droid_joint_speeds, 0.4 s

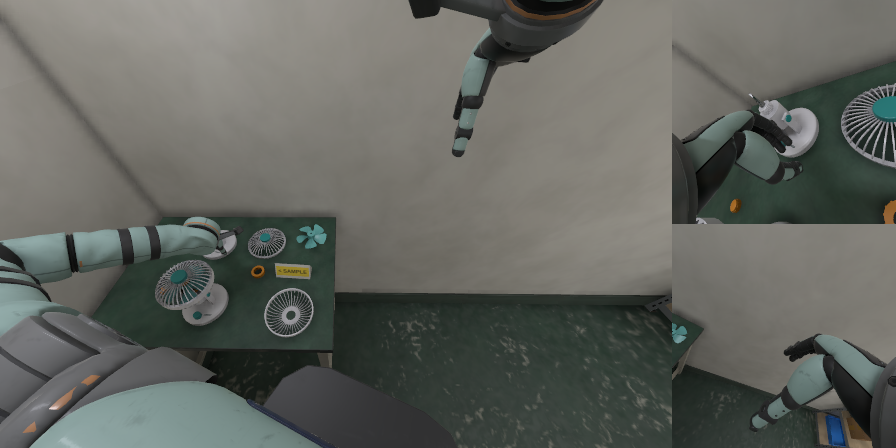R joints 137 48 -89 104 -109 96 -125, 405 -3 531, 0 0 -100, 100 0 0, 81, tips 13 -10 103, 18 89 104, 3 90 105. L joints 1 84 -33 109 49 -76 135, 351 533 86, 9 -2 -100, -42 -91 -2, 24, tips 13 -21 104, 18 -58 105, 3 -57 105. Torso joints 335. Base. Camera 89 32 665, 62 26 -74, 38 -93 -2

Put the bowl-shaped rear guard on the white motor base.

[0.00, 0.00, 0.00, 0.00, 0.00, 0.00, 0.00, 0.00, 0.000, 0.000, 0.000, 0.000, 0.000, 0.000, 0.000, 0.000, 0.000, -0.02, -0.03, -0.08, 0.39, -0.28, 0.05, -0.29, 0.70, 0.000, 0.000, 0.000, 0.000, 0.000, 0.000, 0.000, 0.000, 0.000, 0.000, 0.000, 0.000, 0.000]
